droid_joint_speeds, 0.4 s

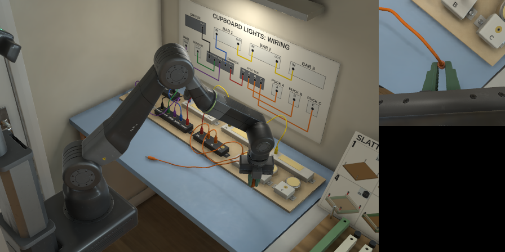R joints 34 49 76 10 53 -80, 511 -342 107, 11 9 -99, 65 -76 0, 11. Torso joints 503. Camera -469 -955 1233, 57 54 -61, 69 -72 1

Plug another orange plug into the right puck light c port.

[0.36, 0.31, -0.56, 1.13, 0.01, -0.28, 1.00, 0.000]
